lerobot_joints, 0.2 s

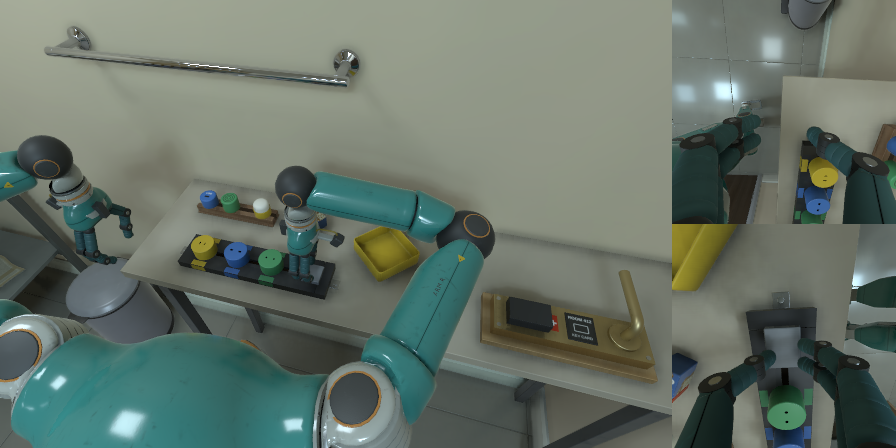R joints 107 53 -58 120 100 -101 -82, 391 -76 56, 0 0 -100, -100 10 0, 23, tips 0 -17 145, 12 23 149, -12 23 149. L joints 133 110 -86 131 -64 96 44, 343 329 116, 1 0 -100, 99 -10 1, 50, tips 0 34 145, 12 -33 146, -12 -33 146. Torso joints 405. Base. Camera -40 -238 705, 65 14 -75, 18 -98 -4
{"right_j1.pos": 106.6, "right_j2.pos": 53.1, "right_j3.pos": -57.7, "right_j4.pos": 120.5, "right_j5.pos": 100.1, "right_j6.pos": -101.1, "right_j7.pos": -82.0, "right_grip.pos": 19, "right_thumb_x.pos": 0.0, "right_thumb_y.pos": -17.5, "right_thumb_z.pos": 145.5, "right_index_x.pos": 11.5, "right_index_y.pos": 23.2, "right_index_z.pos": 149.3, "right_middle_x.pos": -11.5, "right_middle_y.pos": 22.8, "right_middle_z.pos": 148.5, "left_j1.pos": 132.5, "left_j2.pos": 109.7, "left_j3.pos": -86.3, "left_j4.pos": 131.0, "left_j5.pos": -64.4, "left_j6.pos": 95.6, "left_j7.pos": 44.1, "left_grip.pos": 40, "left_thumb_x.pos": 0.0, "left_thumb_y.pos": 33.9, "left_thumb_z.pos": 145.3, "left_index_x.pos": 11.5, "left_index_y.pos": -33.3, "left_index_z.pos": 146.3, "left_middle_x.pos": -11.5, "left_middle_y.pos": -33.3, "left_middle_z.pos": 146.3, "t1.pos": 405.2, "forward.pos": 0.0, "left.pos": 0.0, "turn_left.pos": 0.0}

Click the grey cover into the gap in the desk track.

{"right_j1.pos": 107.1, "right_j2.pos": 54.2, "right_j3.pos": -55.8, "right_j4.pos": 118.7, "right_j5.pos": 101.8, "right_j6.pos": -101.5, "right_j7.pos": -85.0, "right_grip.pos": 33, "right_thumb_x.pos": 0.0, "right_thumb_y.pos": -32.5, "right_thumb_z.pos": 145.5, "right_index_x.pos": 11.5, "right_index_y.pos": 33.3, "right_index_z.pos": 146.3, "right_middle_x.pos": -11.5, "right_middle_y.pos": 32.8, "right_middle_z.pos": 146.5, "left_j1.pos": 131.8, "left_j2.pos": 103.0, "left_j3.pos": -85.9, "left_j4.pos": 129.2, "left_j5.pos": -64.5, "left_j6.pos": 93.7, "left_j7.pos": 48.5, "left_grip.pos": 40, "left_thumb_x.pos": 0.0, "left_thumb_y.pos": 34.2, "left_thumb_z.pos": 145.3, "left_index_x.pos": 11.5, "left_index_y.pos": -33.7, "left_index_z.pos": 146.3, "left_middle_x.pos": -11.5, "left_middle_y.pos": -33.7, "left_middle_z.pos": 146.3, "t1.pos": 405.4, "forward.pos": 0.0, "left.pos": 0.0, "turn_left.pos": 0.0}
